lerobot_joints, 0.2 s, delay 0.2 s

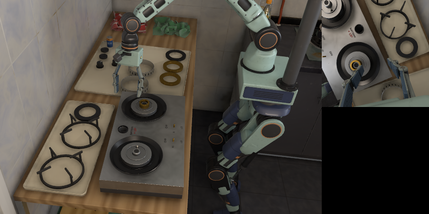R joints -8 41 18 86 -3 50 -61, 561 234 950, 1 17 -99, 100 -10 -1, 84. Torso joints 376. Base. Camera 302 1352 1785, 8 -78 -62, -99 -15 5
{"j1.pos": -7.6, "j2.pos": 41.1, "j3.pos": 17.6, "j4.pos": 86.3, "j5.pos": -3.5, "j6.pos": 50.0, "j7.pos": -61.5, "grip.pos": 61, "t1.pos": 375.7, "forward.pos": 0.0, "left.pos": 0.0, "turn_left.pos": 0.0}

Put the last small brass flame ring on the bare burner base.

{"j1.pos": 3.7, "j2.pos": 40.4, "j3.pos": 15.9, "j4.pos": 88.5, "j5.pos": 1.0, "j6.pos": 46.7, "j7.pos": -63.0, "grip.pos": 54, "t1.pos": 375.8, "forward.pos": -0.1, "left.pos": 0.0, "turn_left.pos": 0.0}
